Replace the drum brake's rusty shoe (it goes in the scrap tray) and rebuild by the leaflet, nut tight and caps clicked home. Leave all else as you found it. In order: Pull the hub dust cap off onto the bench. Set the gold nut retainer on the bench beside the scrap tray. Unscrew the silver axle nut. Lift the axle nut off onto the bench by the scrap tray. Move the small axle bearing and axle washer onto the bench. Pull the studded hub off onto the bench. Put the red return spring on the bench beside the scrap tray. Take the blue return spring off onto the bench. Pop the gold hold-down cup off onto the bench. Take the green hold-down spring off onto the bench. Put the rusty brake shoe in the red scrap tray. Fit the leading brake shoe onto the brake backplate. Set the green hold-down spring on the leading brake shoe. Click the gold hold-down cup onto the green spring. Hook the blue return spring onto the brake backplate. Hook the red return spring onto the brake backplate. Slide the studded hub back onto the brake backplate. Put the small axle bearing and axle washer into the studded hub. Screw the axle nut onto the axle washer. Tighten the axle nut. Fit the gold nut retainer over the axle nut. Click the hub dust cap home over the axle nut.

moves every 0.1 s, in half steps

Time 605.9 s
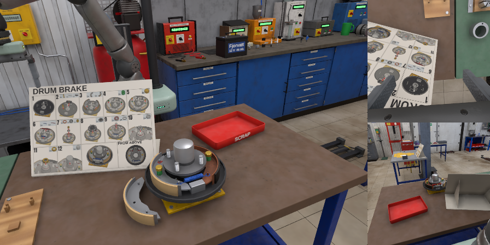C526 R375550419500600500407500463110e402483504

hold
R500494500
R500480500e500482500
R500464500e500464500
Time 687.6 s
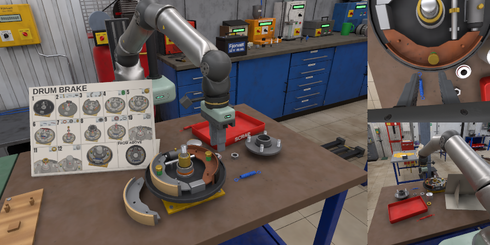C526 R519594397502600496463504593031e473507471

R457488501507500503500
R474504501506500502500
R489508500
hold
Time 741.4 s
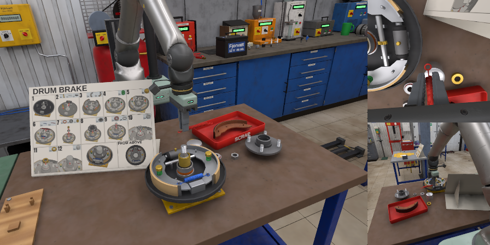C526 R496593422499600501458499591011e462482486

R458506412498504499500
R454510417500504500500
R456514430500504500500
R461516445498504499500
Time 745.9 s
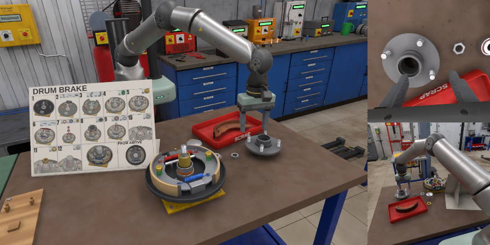C526 R558602431500600500401500483066e489509481

R560518495500460500500
R538518495500470500500
R520514497498480499500
hold
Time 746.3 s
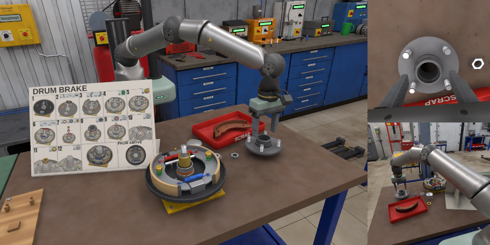C526 R566605430500600499407499463066e495521480

hold
hold
hold
hold
R501508498503500499500
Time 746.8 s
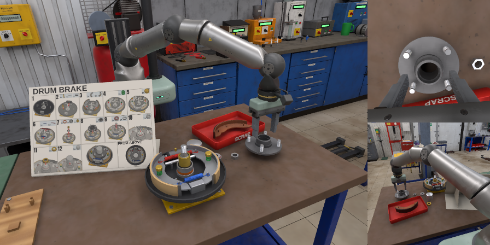C526 R566605430500600499407500463066e495520480

R499516497
R499520497
R500520500
R502522501
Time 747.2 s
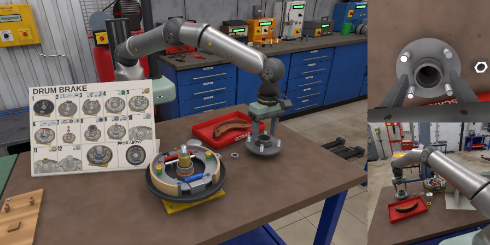C526 R566609430500600500407500463066e495523479

R500520500
R500514500
hold
R500502500
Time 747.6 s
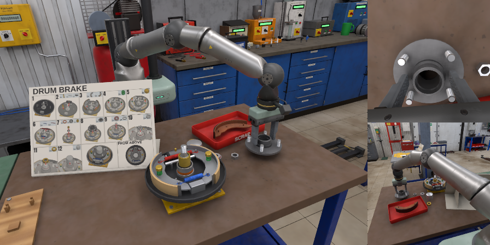C526 R566612430500600500407500463066e495525479

R500500500500500500460
R500500500500500500460
R500500500500500500460
R500500500500500500490
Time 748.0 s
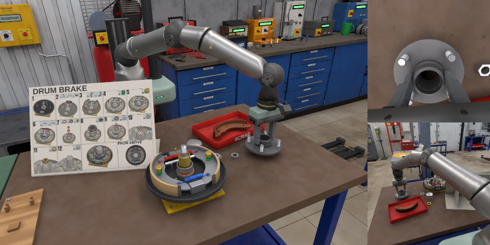C526 R566612430500600500407500463050e495525479

R500500500500500500490
R500500500500500500490
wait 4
R498488499
R493476497
R476456485
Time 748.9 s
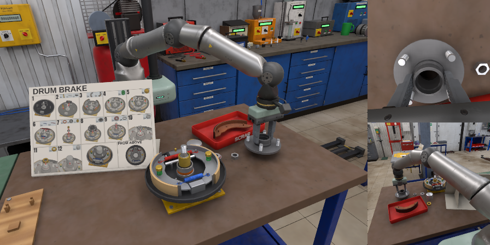C526 R564610429500600501407500463050e495524479

R459442474e461454485
R439432464
R427430456
R421432454
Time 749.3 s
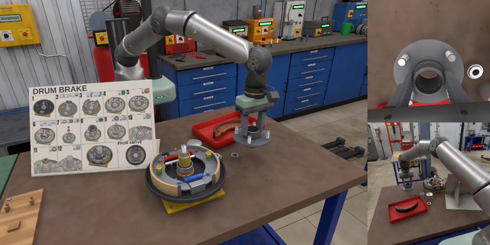C526 R550597420500600500407500463050e485512475

R418440452
R416442451
R416442450
R416444450
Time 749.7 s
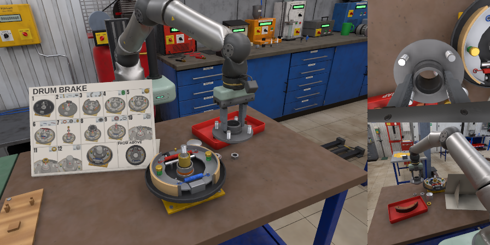C526 R532585409500600500407500463050e473503473

R414448451
R412450450
R412452450
R413458448
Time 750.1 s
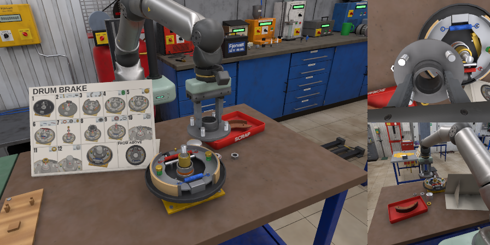C526 R512576398500600501407500463050e462499470

R416464451
R428478458
R444496466
R468518482
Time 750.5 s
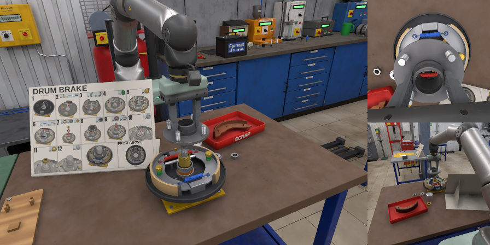C526 R498574389500600500407500463050e455499467

R488534493
R498534499
R500526500
R499510502
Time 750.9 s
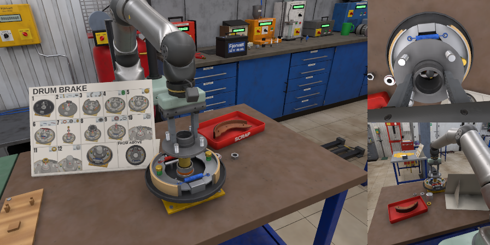C526 R497582389500600500407500463050e454502466

R499498502
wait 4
R499492502
hold
hold
hold
R497496503
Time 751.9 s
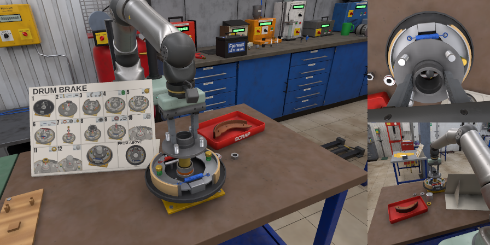C526 R497582389500600500407500463050e454502466

R494502504e488496498
R495510502e489502496
R499518502
R501522503
